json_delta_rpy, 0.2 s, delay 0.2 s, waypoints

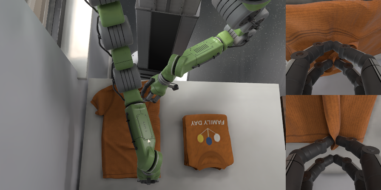R 628 34 34, 28 4 -96, -16 99 -1, 0, tips 19 -6 147, 18 10 147, -18 5 147, -18 -6 147. L 284 -30 61, 37 -41 -83, 93 19 33, 0, tips 18 4 147, 18 -6 148, -18 -7 148, -18 9 148. Base. Camera 562 1 1203, -24 -4 -97, -17 99 0

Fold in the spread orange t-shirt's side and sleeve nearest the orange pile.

{"right": {"position": {"x": 1.0, "y": -5.9, "z": 4.0}, "grip": 0.20, "thumb": {"thumb_x": 0.0, "thumb_y": -14.0, "thumb_z": 0.0}, "index": {"index_x": 0.0, "index_y": 10.0, "index_z": -1.0}, "middle": {"middle_x": 0.0, "middle_y": 14.0, "middle_z": 0.0}, "ring": {"ring_x": 0.0, "ring_y": -13.0, "ring_z": 0.0}}, "left": {"position": {"x": 0.6, "y": 0.9, "z": 0.1}, "rotation": {"roll": 0.6, "pitch": 0.5, "yaw": 0.1}, "thumb": {"thumb_x": 0.1, "thumb_y": -24.3, "thumb_z": -15.1}, "index": {"index_x": 0.0, "index_y": 35.9, "index_z": -24.4}, "middle": {"middle_x": 0.0, "middle_y": 38.6, "middle_z": -25.9}, "ring": {"ring_x": 0.0, "ring_y": -39.0, "ring_z": -25.6}}, "base": {"forward": -0.4, "left": -0.2, "turn_left": 0.1}}
